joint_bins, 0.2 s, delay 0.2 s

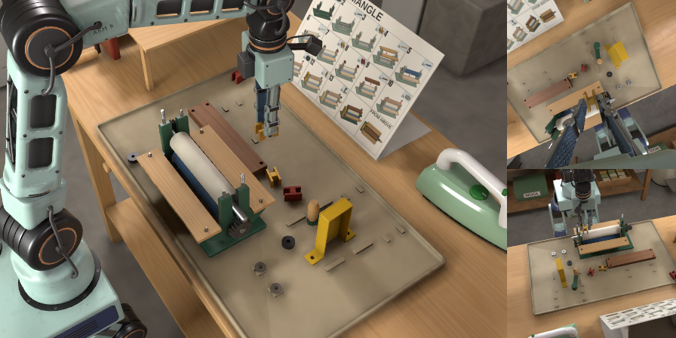R joints -14 11 -19 92 4 77 6, 483 -17 307, 1 0 -100, -20 -98 0, 25. Torso joints 369. Base. Camera -9 -695 1112, 37 55 -75, 83 -56 0

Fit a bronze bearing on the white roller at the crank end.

129 106 128 150 122 126 115 0 128 128 128 128
